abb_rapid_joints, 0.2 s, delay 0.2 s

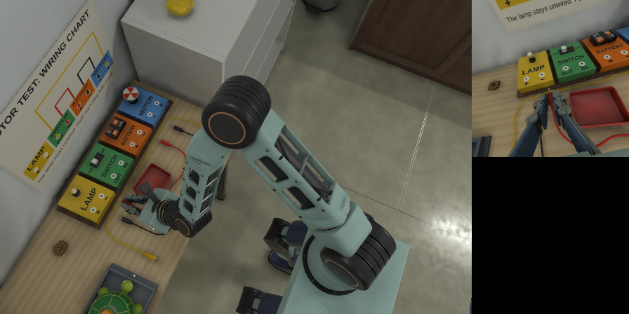R joints 18 53 27 130 18 -50 152, 565 49 59, 73 0 -69, 0 -100 0, 12. Torso joints 391. Base. Camera 237 204 1140, 10 -35 -93, -91 -40 5
MoveAbsJ [17.6,53.1,26.8,130.3,18.0,-50.2,152.3], vmax, fine, tool0;
g_MoveTo 11.5;
Set_torso [390.8];
Set_base [0.0,0.0,0.0];

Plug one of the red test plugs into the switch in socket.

MoveAbsJ [15.9,48.8,24.7,131.1,17.9,-46.2,146.2], vmax, fine, tool0;
g_MoveTo 0.0;
Set_base [0.0,0.2,0.0];
